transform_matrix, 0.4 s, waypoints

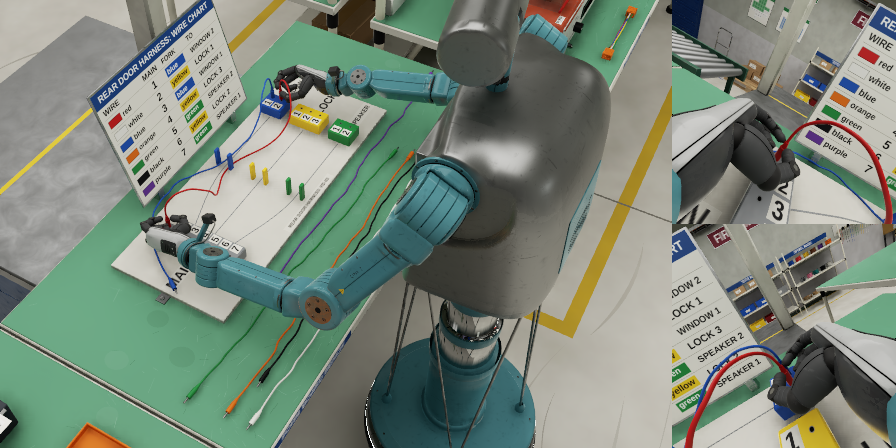R 659 -234 68, 56 75 -34, 80 -60 1, 6, tips 18 32 107, 18 62 108, 7 44 71. L 655 232 68, 54 -77 -34, -82 -57 -1, 6, tips 18 -32 107, 18 -62 108, 6 -43 73. Base. Camera -252 1070 1443, 32 -56 -77, -87 -49 -1
right matrix: 0.195 0.804 0.562 0.659 0.282 -0.595 0.752 -0.234 0.939 0.012 -0.343 0.068; gripper: 0.006; thumb: 0.018 0.032 0.107; index: 0.018 0.062 0.108; middle: 0.007 0.044 0.071
left matrix: 0.190 -0.819 0.541 0.655 -0.287 -0.573 -0.768 0.232 0.939 -0.010 -0.344 0.068; gripper: 0.006; thumb: 0.018 -0.032 0.107; index: 0.018 -0.062 0.108; middle: 0.006 -0.043 0.073
base: 0.000 0.000 0.000

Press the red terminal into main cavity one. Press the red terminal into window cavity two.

right matrix: 0.195 0.804 0.562 0.659 0.282 -0.595 0.753 -0.236 0.939 0.011 -0.342 0.069; gripper: 0.000; thumb: 0.018 0.035 0.106; index: 0.019 0.053 0.108; middle: 0.007 0.044 0.074
left matrix: 0.189 -0.819 0.541 0.655 -0.286 -0.573 -0.768 0.233 0.939 -0.009 -0.343 0.068; gripper: 0.000; thumb: 0.018 -0.035 0.107; index: 0.019 -0.053 0.108; middle: 0.006 -0.044 0.073
